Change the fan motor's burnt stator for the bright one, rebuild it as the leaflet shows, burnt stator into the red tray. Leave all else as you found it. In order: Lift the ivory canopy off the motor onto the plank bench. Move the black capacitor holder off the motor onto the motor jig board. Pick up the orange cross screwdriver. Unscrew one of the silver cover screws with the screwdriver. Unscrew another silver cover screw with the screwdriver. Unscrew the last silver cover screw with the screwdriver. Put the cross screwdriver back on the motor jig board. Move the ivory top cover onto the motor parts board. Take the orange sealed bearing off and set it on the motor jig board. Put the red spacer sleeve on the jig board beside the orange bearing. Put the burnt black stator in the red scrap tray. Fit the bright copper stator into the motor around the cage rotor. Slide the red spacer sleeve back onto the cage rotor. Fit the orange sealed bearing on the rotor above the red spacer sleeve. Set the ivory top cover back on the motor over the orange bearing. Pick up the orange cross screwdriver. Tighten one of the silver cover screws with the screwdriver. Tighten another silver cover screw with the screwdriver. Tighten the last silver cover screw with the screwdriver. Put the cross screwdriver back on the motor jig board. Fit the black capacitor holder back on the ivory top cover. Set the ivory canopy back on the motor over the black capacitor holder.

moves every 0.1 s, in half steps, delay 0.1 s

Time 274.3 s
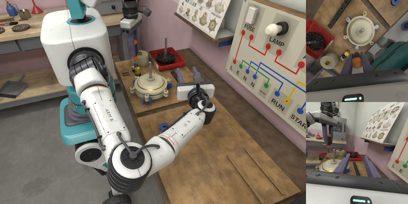C542 R534613419493506600600500507055e486595300 L477616463500600500456500410029e451541533

L500504500500608500500
L500504500500608500500
L500504500500610500500e517534508
L500504500500610500500e512526505
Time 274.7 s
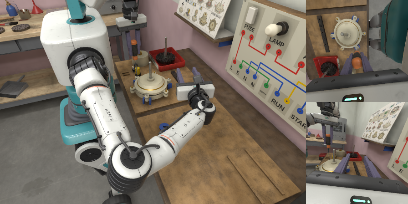C542 R534613419493506600600500507055e486595300 L477616463500600500408500460029e455548534

L500504500500608500500e509520503
L501504502500608500500
L501504502500608500500e514530504
L501504502500608500500
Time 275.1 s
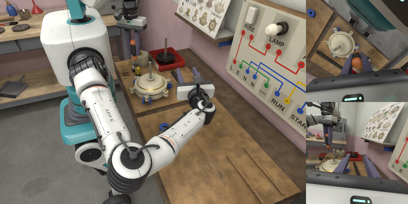C542 R534613419493506600600500507055e486595300 L477616463500600500408500539029e458553535

L501504502500610500500
L501504502500610500500e515532500
L501504502500608500500
L502504501500608500500
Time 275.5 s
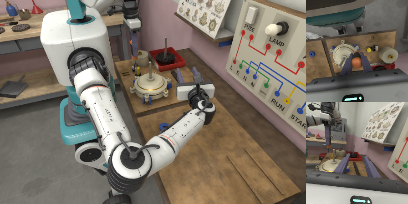C542 R534613419493506600600500507055e486595300 L477616463500600500474500596029e461560535

L502504501500602500500e512528499
L502504499500564500500
L498504501499524498500
hold
